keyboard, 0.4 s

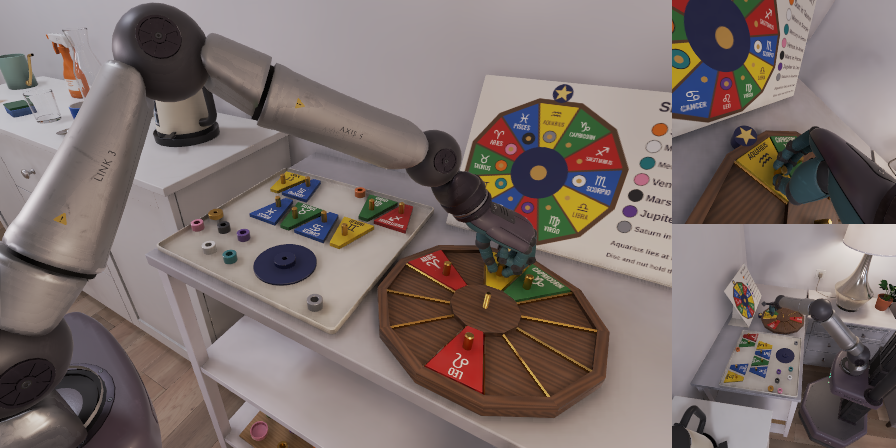R 258 419 501, 9 99 5, 98 -8 -19, 4, tips 16 37 124, 24 56 125, 6 56 125, -10 41 59, -22 40 54. Base. Camera 462, -1 55 84, 100 3 0

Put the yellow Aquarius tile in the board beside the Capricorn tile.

> r4 z7 thumb -1 -8 1 index 1 8 1 middle 0 7 1
